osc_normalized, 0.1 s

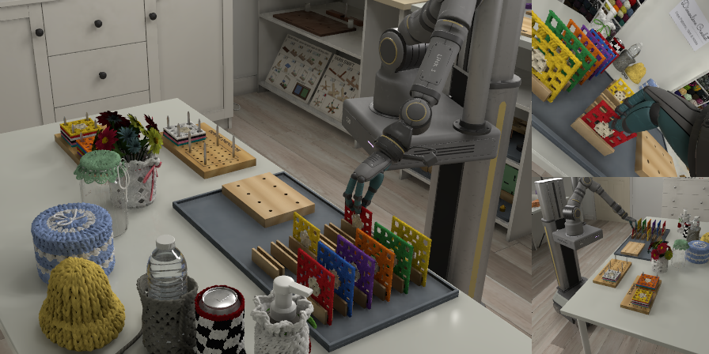R 323 407 85, 20 7 -98, 93 31 21, 3, tips 13 33 106, 18 48 106, 3 48 106. Base. Camera 867 1644 828, -24 -86 -45, -96 26 1

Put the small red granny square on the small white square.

[0.000, 0.000, 0.000, 0.000, 0.000, 0.000, 1.00, 0.000, 0.006, -0.003, 0.000, 0.000, 0.000, 0.000, 0.000, 0.000, 0.000, 0.000, 0.000]
